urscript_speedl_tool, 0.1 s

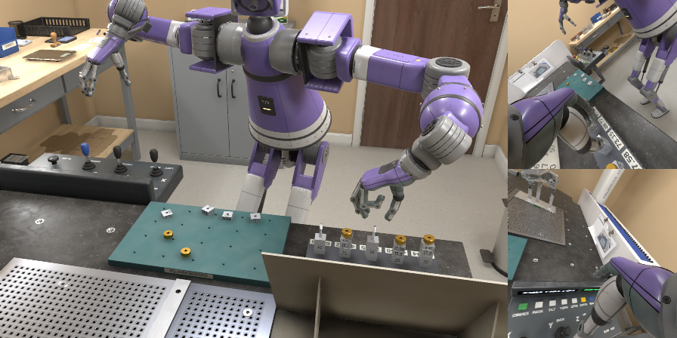R -409 422 1243, 0 100 0, -73 0 -68, 96, tips 15 -12 123, 21 106 124, 4 106 125, -13 107 122. L 255 564 822, 1 100 0, 92 -1 -40, 32, tips 15 -23 125, 24 -70 125, 6 -70 125, -10 -40 66. Camera 695, -1 48 87, 100 1 0

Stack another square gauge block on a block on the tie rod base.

speedl(in_tool([0.000, 0.000, 0.000, 0.00, 0.00, 0.00]), a=5) # right
rq_move(0) # right
set_thumb([0.000, 0.000, 0.000]) # right
set_index([0.000, 0.000, 0.000]) # right
set_middle([0.000, 0.000, 0.000]) # right
set_ring([0.000, 0.000, 0.000]) # right
speedl(in_tool([0.024, -0.213, 0.035, -0.01, 0.00, -0.64]), a=5) # left
rq_move(169) # left
set_thumb([0.000, 0.000, 0.000]) # left
set_index([0.000, 0.000, 0.000]) # left
set_middle([0.000, 0.000, 0.000]) # left
set_ring([0.000, 0.000, 0.000]) # left
